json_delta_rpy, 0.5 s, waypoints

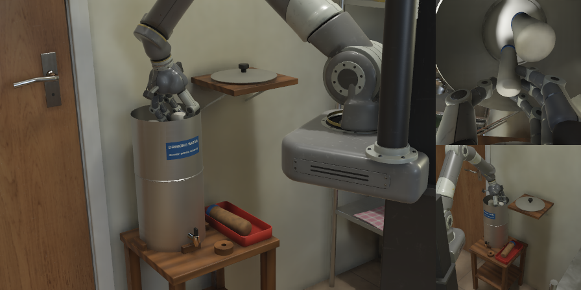R 660 -193 869, -1 -33 -94, 100 -6 1, 42, tips 0 -33 175, 30 21 178, 0 33 178, -30 11 177. Base. Camera -351 1169 1356, 51 -80 -32, -84 -53 -3

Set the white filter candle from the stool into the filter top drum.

{"arm": {"position": {"x": -0.1, "y": 0.8, "z": -5.1}, "rotation": {"roll": 0.5, "pitch": -0.2, "yaw": 0.5}, "grip": 0.19, "thumb": {"thumb_x": 0.0, "thumb_y": 22.5, "thumb_z": -7.5}, "index": {"index_x": 0.0, "index_y": -17.9, "index_z": -7.8}, "middle": {"middle_x": 0.0, "middle_y": -15.8, "middle_z": -4.9}, "ring": {"ring_x": 0.0, "ring_y": -5.0, "ring_z": -2.0}}, "base": {"forward": 0.2, "left": 0.0, "turn_left": 0.0}}
